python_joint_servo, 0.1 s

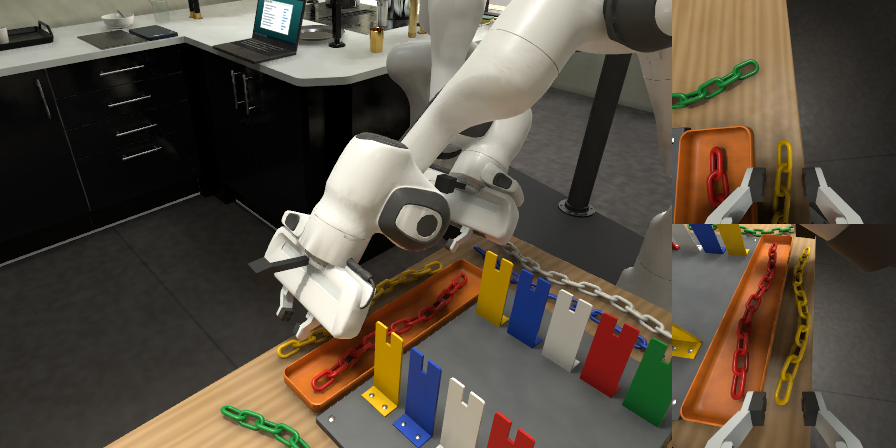R joints 58 19 -3 119 -94 26 -60, 440 164 60, 72 25 -64, 33 -94 0, 30. L joints 40 29 -29 115 3 8 -159, 747 219 58, 55 6 -84, 11 -99 0, 30. Camera 946 726 570, -40 -74 -54, -88 48 -2
right.servo_j([1.008, 0.325, -0.045, 2.085, -1.634, 0.458, -1.056])
right.gripper.move(0.030)
left.servo_j([0.701, 0.506, -0.506, 2.006, 0.059, 0.145, -2.769])
left.gripper.move(0.030)

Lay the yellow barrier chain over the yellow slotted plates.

right.servo_j([0.963, 0.373, -0.049, 2.047, -1.563, 0.381, -1.158])
left.servo_j([0.624, 0.560, -0.434, 1.916, 0.090, 0.236, -2.788])
